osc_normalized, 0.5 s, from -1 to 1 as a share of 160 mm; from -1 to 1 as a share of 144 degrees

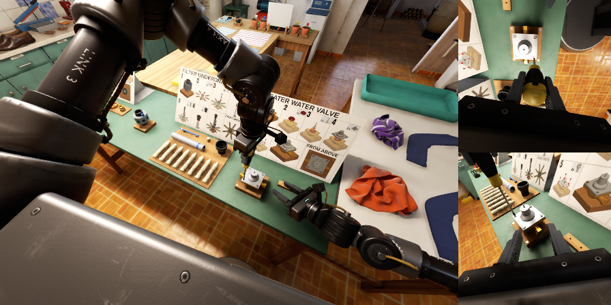R 448 -65 132, 55 72 -42, 79 -61 0, 46. L 476 76 230, 0 1 -100, -94 35 0, 33. Base. Camera 121 24 705, 58 20 -79, 32 -95 0

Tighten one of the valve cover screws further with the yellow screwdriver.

[0.000, 0.000, 0.000, 0.000, 0.000, 0.000, 0.16, -0.006, 0.008, 0.000, -0.001, 0.001, -0.137, 1.00, 0.000, 0.000, 0.000]
